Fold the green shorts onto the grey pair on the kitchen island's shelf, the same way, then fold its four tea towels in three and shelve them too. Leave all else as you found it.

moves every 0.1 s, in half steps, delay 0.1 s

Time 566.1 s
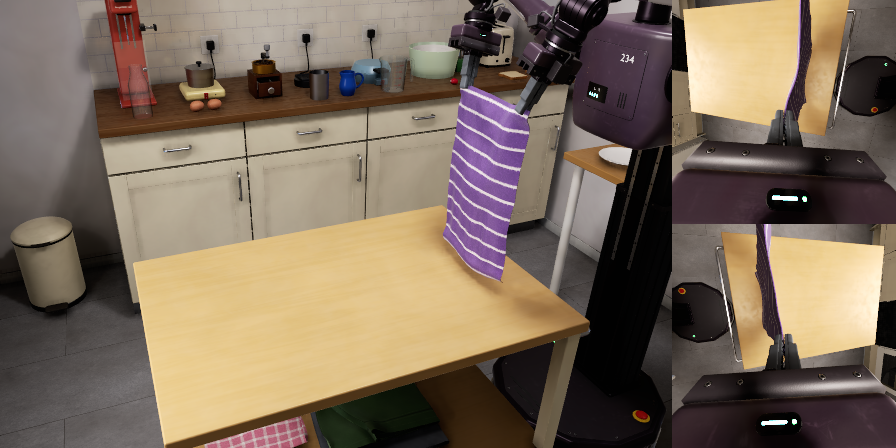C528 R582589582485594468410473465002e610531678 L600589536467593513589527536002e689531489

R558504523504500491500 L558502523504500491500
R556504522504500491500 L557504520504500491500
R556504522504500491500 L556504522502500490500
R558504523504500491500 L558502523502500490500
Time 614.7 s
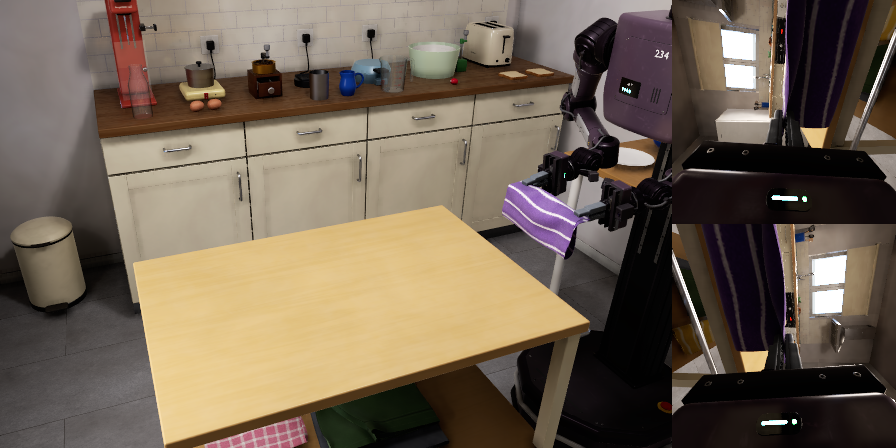C528 R629659603411514456487401495004e700635706 L647659558405513472512599505004e765636527

hold
hold
hold
R500502500 L502502501
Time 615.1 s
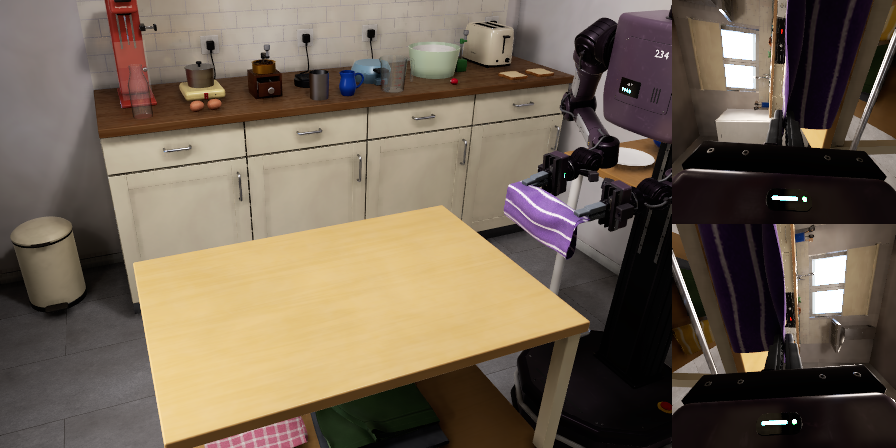C528 R629659603411514456487401495004e700635706 L647659558405513472513599505004e765636527

R500508500e494512499 L502508501e499510497
R502516501e496520500 L502516501e500518496
R502522501e499524502 L500522500e499524497
R502526501e500530500 L500526500e501528498
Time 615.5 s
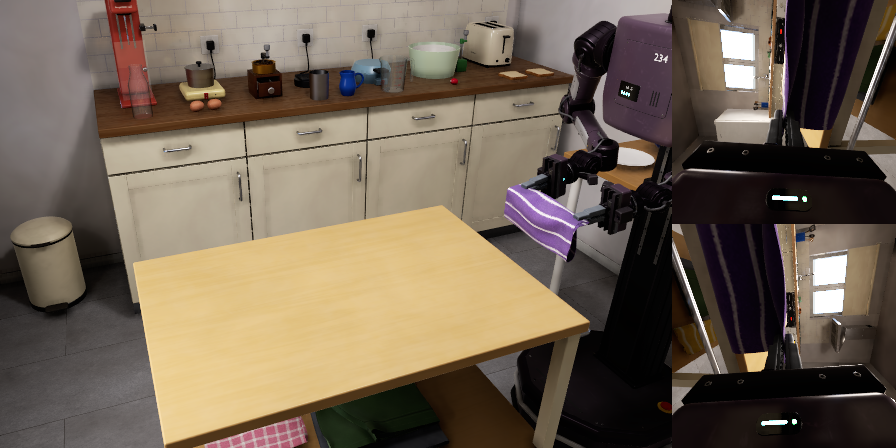C528 R629663603411514456487401495004e699638706 L647663558405513472513599505004e764639527

R502534501e500536500 L502534501e501536498
R500540500e500540500 L502540501e500540500
R500544500e501542498 L502544501e500540500
R502548501e499542497 L500550500e499540502
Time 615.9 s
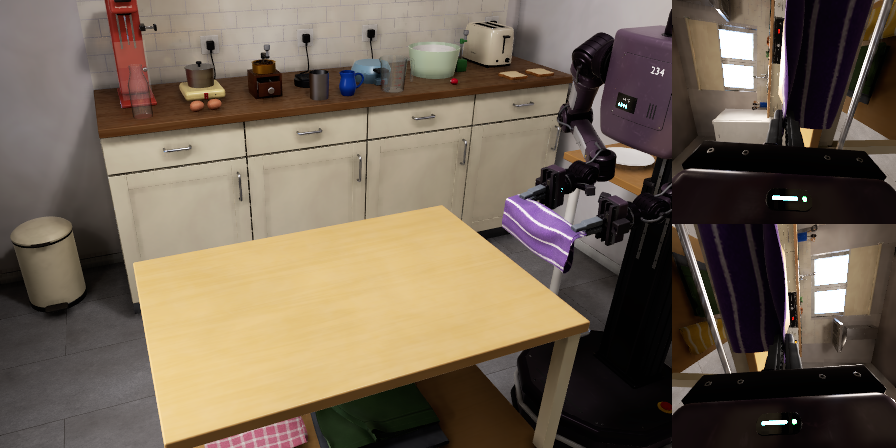C528 R629672603411514456487401496004e699647706 L647672558405513472513599505004e764647527

R502546501e499540497 L500546500e499540502
R502540501e500540500 L502538501e500538500
R500538500e500540500 L502538501e501538498
R502538501e500540500 L502538501e501538498
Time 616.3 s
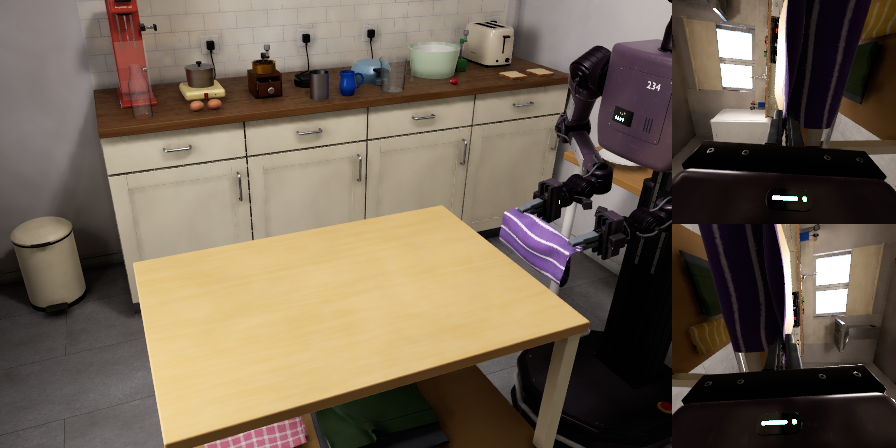C528 R629681603411513456487401495004e699656705 L647681558405513472512599505004e764656527

R502538501e500540500 L500538500e500538500
R502536501e500540500 L500536500e502538501
R500538500e500540500 L502538501e502538501
R500538500e500540500 L502538501e501538498
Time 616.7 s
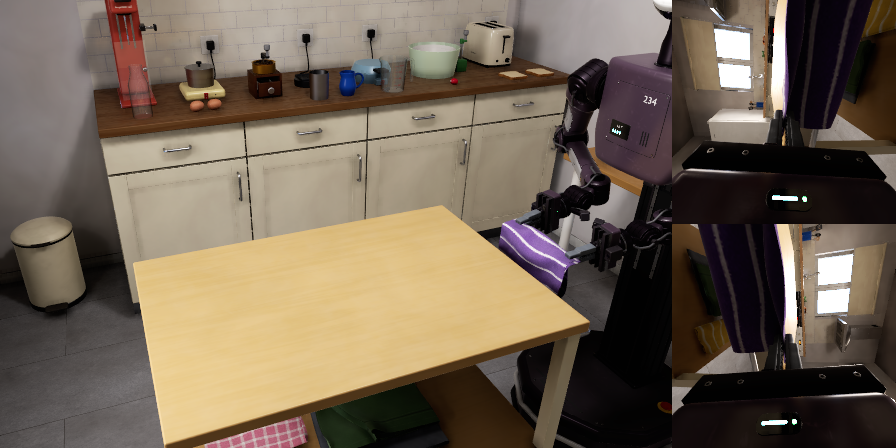C528 R629690603411514456487401495004e699665705 L647690558405513472512599505004e764665527

R502536501e502540501 L502538501e501538498
R502538501e502540501 L500540500e500540500
R501540503e500540500 L502540501e500540500
R499538502e500540500 L502536501e501540498
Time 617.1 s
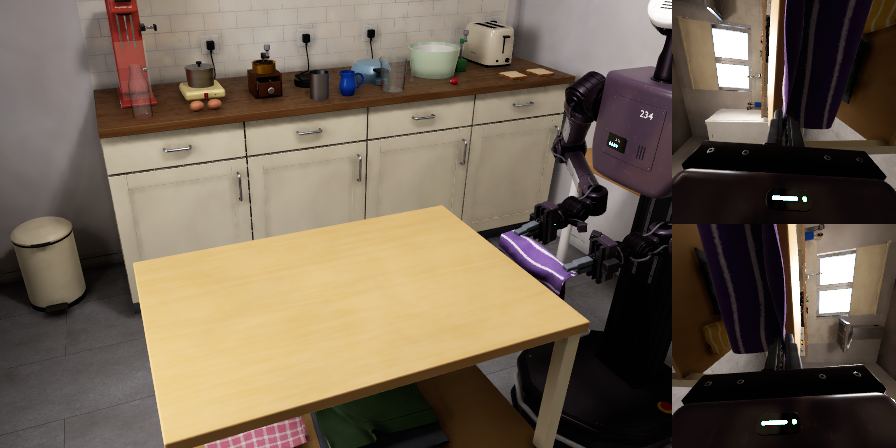C528 R629700603411513456487401495004e699673706 L647700558405513472512599505004e764674527

R500540500e501542498 L500540500e501540498
R502540501e501542498 L500540500e500540500
R502538501e498540499 L502538501e500540500
R502538501e498540499 L502538501e500538500
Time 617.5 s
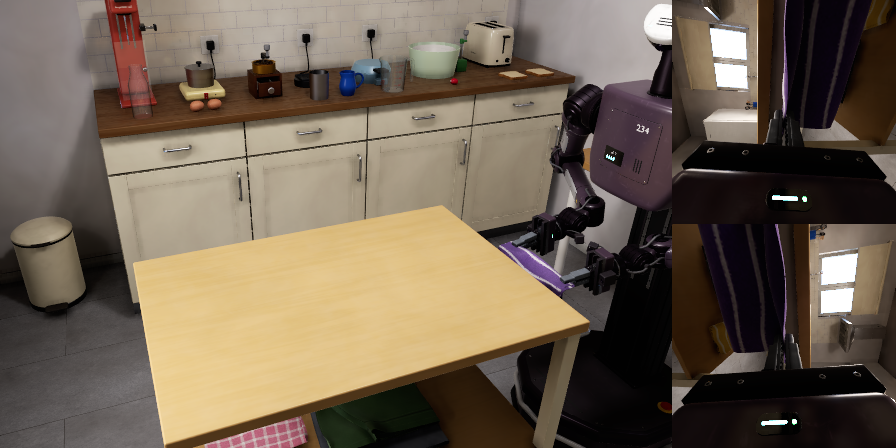C528 R629708603411514456487401495004e699682706 L647708558405513472513599505004e764683527

R500538500e501540498 L500538500e500538500
R500538500e501540498 L500538500e500538500
R502538501e500540500 L502536501e501538498
R502540501e500540500 L502540501e500540500
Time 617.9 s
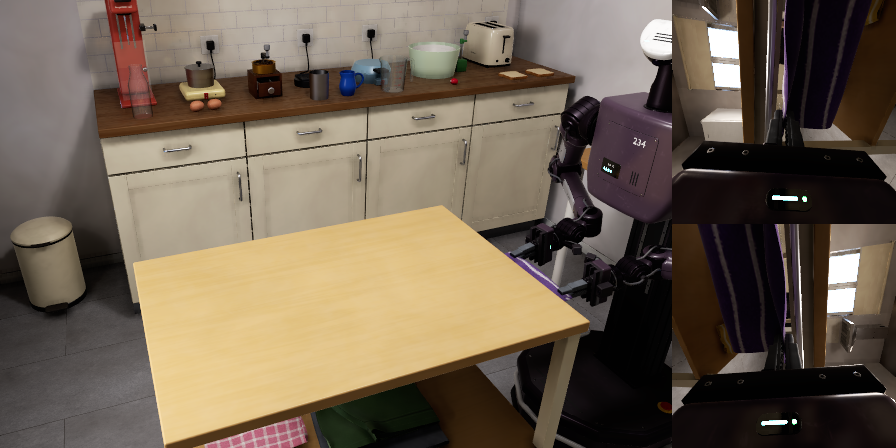C528 R629717603411513456487401495004e699691706 L647717558405513472512599505004e764692527

R500538500e500540500 L500540500e500540500
R500536500e500540500 L500536500e500540500
R500538500e500540500 L502538501e500540500
R502542501e500540500 L502542501e500540500
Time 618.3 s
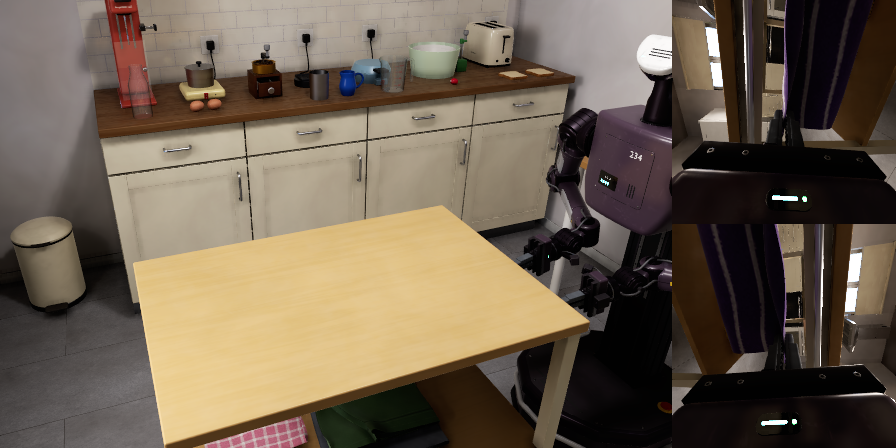C528 R629727603411514456487401495004e699700706 L647727558405513472513599505004e764701527

R502538501e500540500 L500538500e500538500
R502538501e500540500 L500538500e500538500
R500538500e500540500 L502538501e500538500
R500538500e500540500 L502538501e500538500
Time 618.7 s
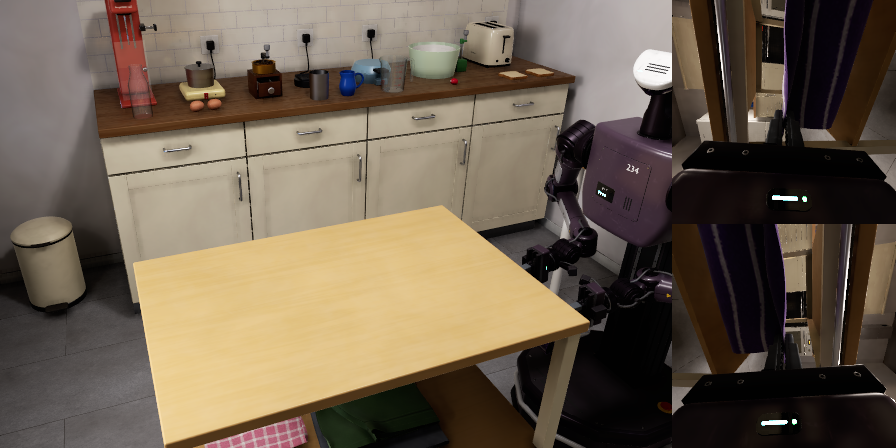C528 R629734603411513456487401495004e699709705 L647734558405513472512599505004e764709527

R500538500e500540500 L500538500e500538500
R502538501e500540500 L500538500e500538500
R502536501e500540500 L502536501e501538498
R502538501e500540500 L502538501e501540498
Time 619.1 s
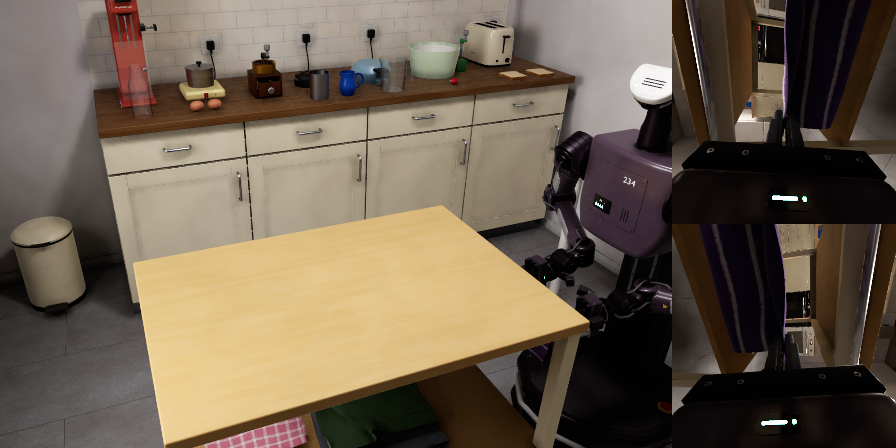C528 R629744603411513456487401496004e699718706 L647744558405513472513599505004e764718527

R500540500e500540500 L500540500e500540500
R500538500e500540500 L499538502e500540500
R500536500e500540500 L500536500e500540500
R502532501e502540501 L502532501e503538499
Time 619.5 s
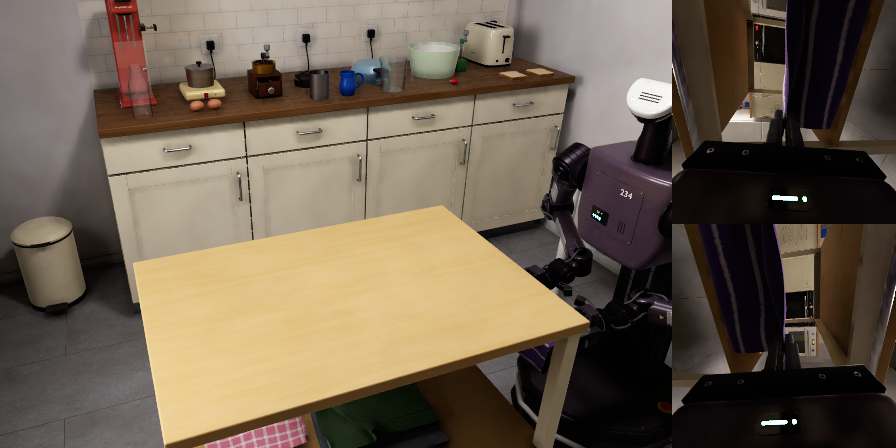C528 R629752603411514456487401496004e699726706 L647752558405513472512599505004e764727527

R502526501e501536503 L502526501e503534497
R502520501e499526502 L500518500e501526498
R500514500e500516500 L500512500e501514498
L500508500
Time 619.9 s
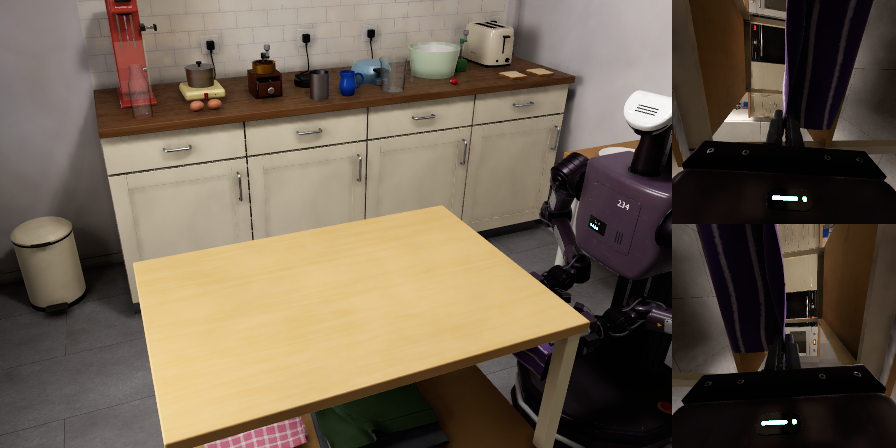C528 R629756603411514456487401495004e699732706 L647756558405513472513599505004e764733527

hold
hold
L502500501
hold
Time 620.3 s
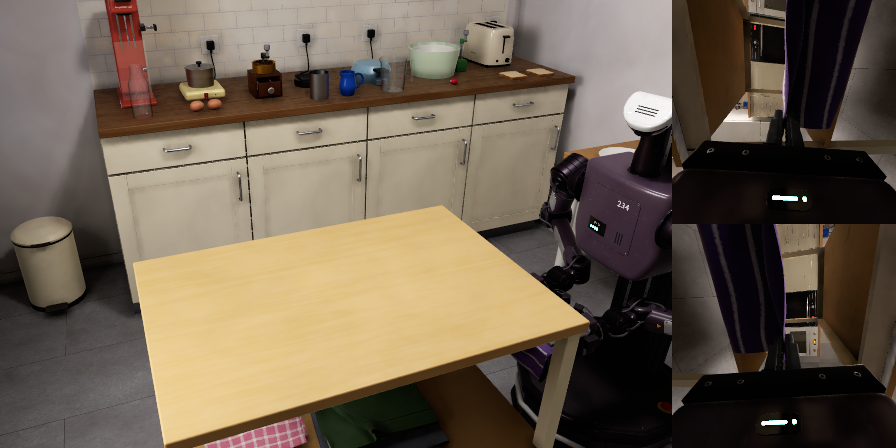C528 R629756603411514456487401495004e699732706 L647756558405513472512599505004e764733527

hold
R489500495 L487500494
R472500490501500498500 L472500488501500498500
R455502483502500496500 L456500481502500496500
R447502477502500496500 L446500479502500494500
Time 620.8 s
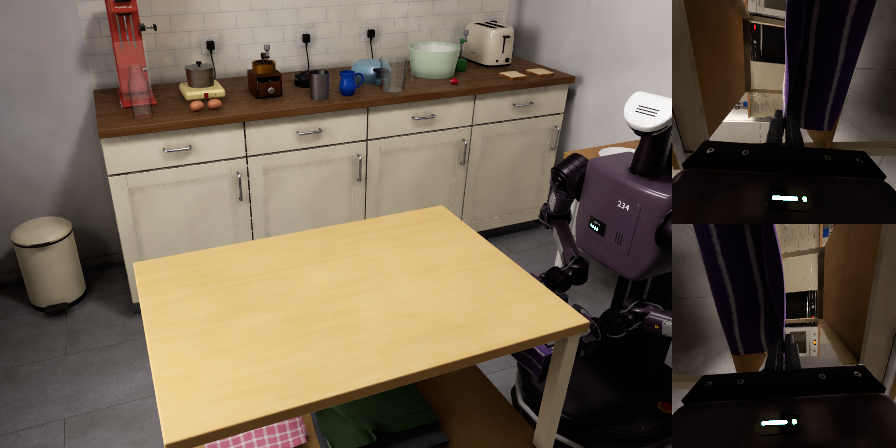C528 R623757601412515456486401495004e697735703 L641757555405515472514599506004e761735527

R443500475502500496500 L441500476501498494500
R441500476502500494500 L441500476500498496500
R441500476502500494500 L441500474502498496500
R441500474502500496500 L441500474502498494500
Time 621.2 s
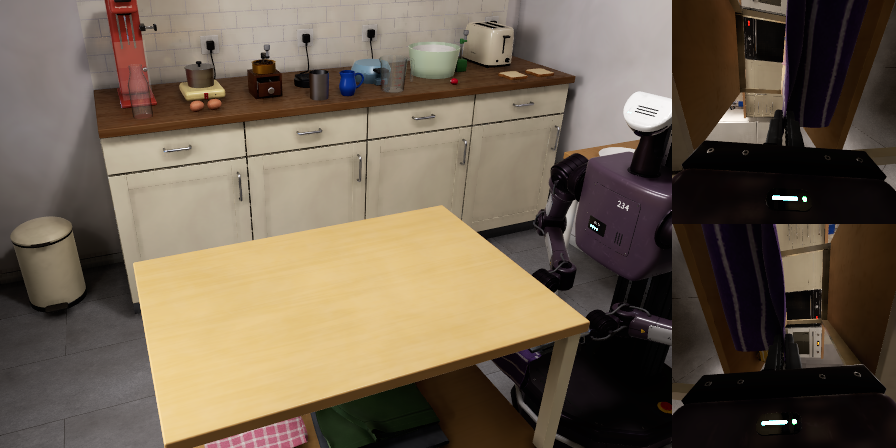C528 R612757596412518456483402494004e690740697 L629757550406518470517598506004e753739527

R443500475502500496500 L443500475
R443500475502500494500 L443500475502500496500
R442502477502500494500 L443502475502500494500
R440504478502500494500 L442504477503500493500
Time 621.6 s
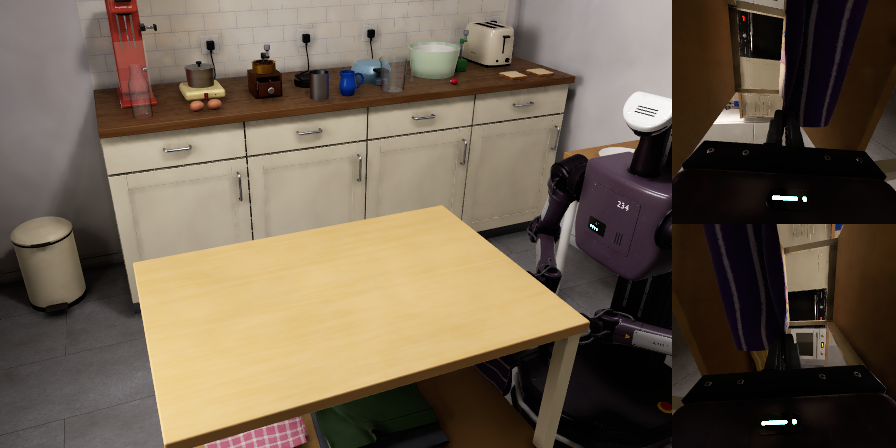C528 R597757589412522457480402492004e683743690 L615757544407522470521598508004e744742527

R442506477503498493500 L442506479503498493500
R442508477503500493500 L442508477501498492500
R442510477503500493500 L442510477501500492500
R442510477503500493500 L442510477503500493500
